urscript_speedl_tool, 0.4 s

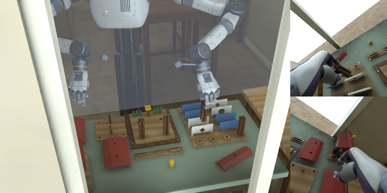R -287 865 1203, 0 100 0, -7 0 -100, 11, tips 15 28 125, 15 65 125, 6 43 74, -10 40 66, -21 39 59. L 216 897 1203, 0 100 -2, -29 2 96, 6, tips 13 -34 124, 18 -66 124, 6 -44 74, -10 -40 66, -21 -39 60. Base. Camera 1066, -2 57 82, 100 4 0

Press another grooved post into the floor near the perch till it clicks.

speedl(in_tool([0.000, 0.000, 0.000, 0.00, 0.00, 0.00]), a=5) # right
rq_move(226) # right
set_thumb([0.000, 0.000, 0.000]) # right
set_index([0.000, 0.000, 0.000]) # right
set_middle([0.000, 0.000, 0.000]) # right
set_ring([0.000, 0.000, 0.000]) # right
set_little([0.000, 0.000, 0.000]) # right
speedl(in_tool([0.193, 0.129, 0.029, 0.03, 0.00, 0.00]), a=5) # left
rq_move(255) # left
set_thumb([0.000, 0.000, 0.000]) # left
set_index([0.000, 0.000, 0.000]) # left
set_middle([0.000, 0.000, 0.000]) # left
set_ring([0.000, 0.000, 0.000]) # left
set_little([0.000, 0.000, 0.000]) # left
set_base([0.000, 0.000, 0.000])
